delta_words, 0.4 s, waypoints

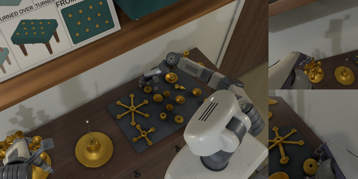R 84 1328 917, -13 90 -42, -95 0 30, 37, tips 16 11 124, 15 83 125, 6 44 74, -10 40 66, -21 39 60. L -268 829 334, 25 94 24, 68 0 -73, 96, tips 15 12 123, 21 -106 124, 4 -106 125, -13 -107 122, -28 -104 102. Base. Camera 1351, 1 83 56, 100 -1 0

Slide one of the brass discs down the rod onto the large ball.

R down 2 near 1 close 21t499506500i500492500m500500500r500500500l500500500 L left 1 away 1 B500500500
